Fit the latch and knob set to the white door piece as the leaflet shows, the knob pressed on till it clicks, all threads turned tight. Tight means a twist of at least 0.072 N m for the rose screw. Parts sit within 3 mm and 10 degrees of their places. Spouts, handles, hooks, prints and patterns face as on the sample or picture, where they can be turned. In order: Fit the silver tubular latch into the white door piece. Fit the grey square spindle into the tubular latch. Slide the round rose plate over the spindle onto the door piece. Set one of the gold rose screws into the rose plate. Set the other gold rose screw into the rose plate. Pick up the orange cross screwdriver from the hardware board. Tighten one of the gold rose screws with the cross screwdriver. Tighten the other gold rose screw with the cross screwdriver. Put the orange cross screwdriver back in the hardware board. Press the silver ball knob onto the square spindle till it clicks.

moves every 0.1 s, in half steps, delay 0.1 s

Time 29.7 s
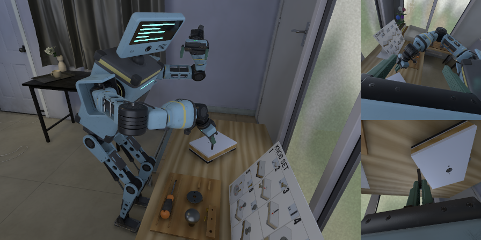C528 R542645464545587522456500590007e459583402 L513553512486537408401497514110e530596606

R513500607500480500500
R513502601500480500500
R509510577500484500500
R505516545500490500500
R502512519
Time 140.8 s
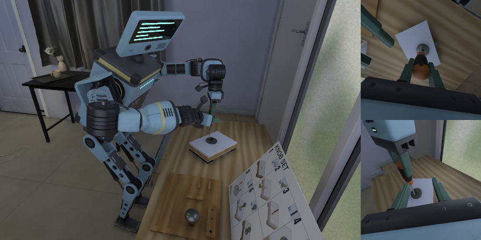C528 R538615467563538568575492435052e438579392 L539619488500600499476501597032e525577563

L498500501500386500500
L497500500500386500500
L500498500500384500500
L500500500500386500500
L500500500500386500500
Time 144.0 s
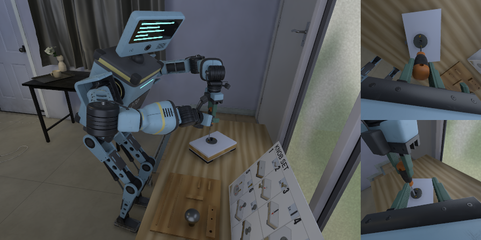C528 R538615467563538568575492435052e438579392 L539620487500600500509500400032e525574563

L501508502501618502500
L501508502500618500500
L500508503500616500500
L501508502500616500500
L501508502500616500500
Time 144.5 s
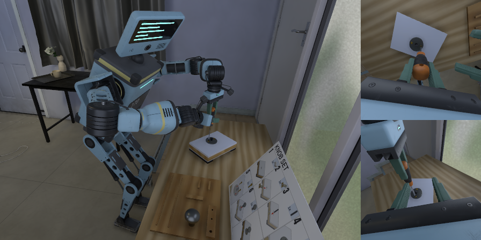C528 R538615467563538568575492435052e438579392 L539620488501600500416501446032e525576564

L501508502500618500500
L501508502500612500500
L500500500500484500500
hold
hold
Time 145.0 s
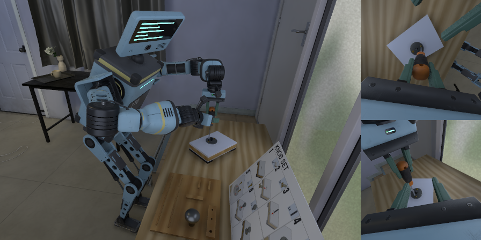C528 R538615467563538568575492435052e438579392 L539620488501600499400501505032e526577564

hold
hold
L503502500
L503504500500500500500
L503504500500508500500
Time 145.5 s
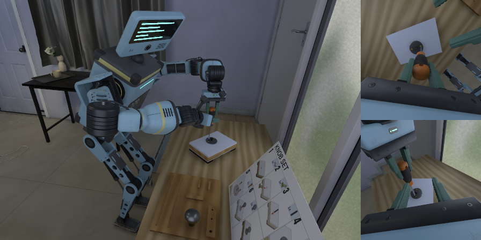C528 R538615467563538568575492435052e438579392 L539620488500600499400500491032e526577564

L502504499502518499500
L502504499502522499500
L501504502500522500500
L501504502500514500500
hold
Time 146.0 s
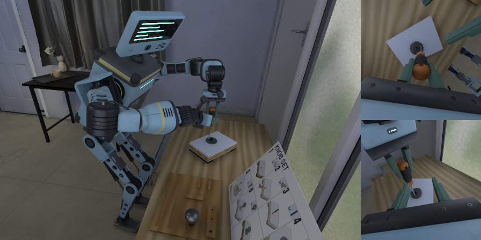C528 R538615467563538568575492435052e438579392 L539620488500600499400500506032e526577564

hold
L500494500500500500500
L502484499500492500500
L502476499498472501500
L500478500498452501500
L500478500498436501500
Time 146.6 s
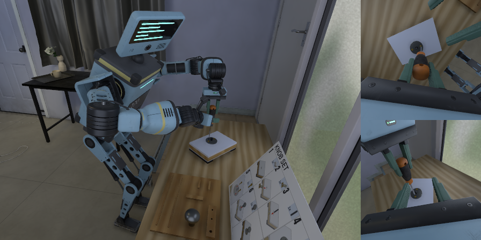C528 R538615467563538568575492435052e438579392 L539616488500600498401499486032e525575564

L500478500498426501500
L500480500498422504500
L502482499498422504500
L507486499497422502500
R500500503 L510492500498422501500
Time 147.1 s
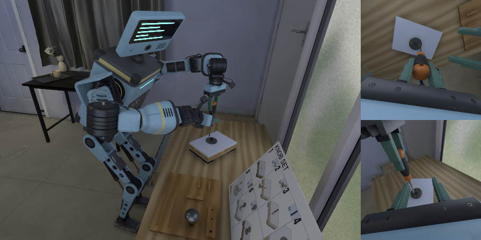C528 R538615467563538568575492435052e438579392 L540611487499600496436496424032e525572564

R505500519 L513496500500422503500
R510502535 L514498499497422502500
R512502544498500501500 L514500499497422502500
R512500541 L516500500497422502500
R507500525 L516500500498422501500
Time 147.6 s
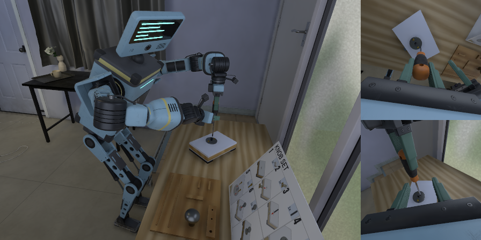C528 R541615475562539568576492435052e445573396 L544611487500600493505493400032e525571565

L516500500498422501500
L513500497498422504500
L514500499498424504500
L513500500498436501500
L510500503498450501500e499490498
